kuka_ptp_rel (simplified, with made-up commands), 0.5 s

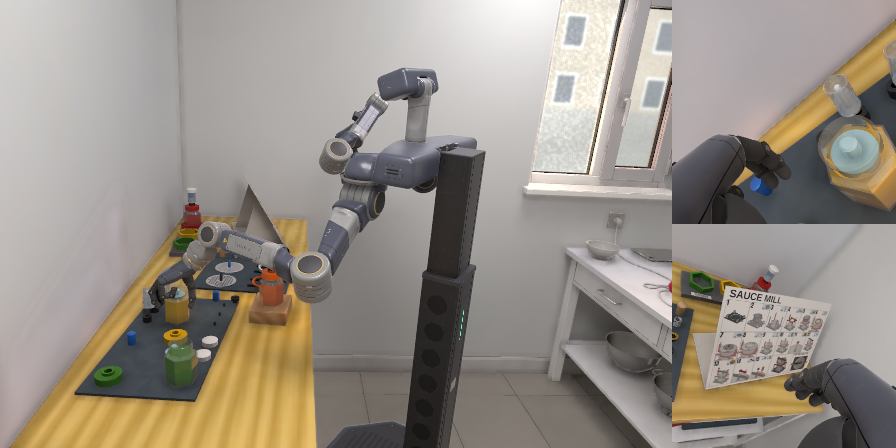R joints -36 103 47 110 -80 -115 -67, 416 -264 402, 0 0 -100, 100 0 0, 96, tips 15 -12 123, 21 106 124, 4 106 125, -13 107 122, -28 104 102. L joints 91 65 -84 90 47 -63 31, 461 527 99, 0 1 -100, -86 -50 0, 68, tips 15 -5 124, 24 -88 126, 6 -88 126, -10 -40 66, -22 -39 60. Torso joints 638. Base. Camera -525 1395 739, 48 -83 -30, -86 -51 6

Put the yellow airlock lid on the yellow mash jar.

L: PTP_REL {A1 2.30, A2 -4.64, A3 -1.93, A4 -0.97, A5 -9.82, A6 -1.18, A7 10.49}
L: GRIP(68.1)
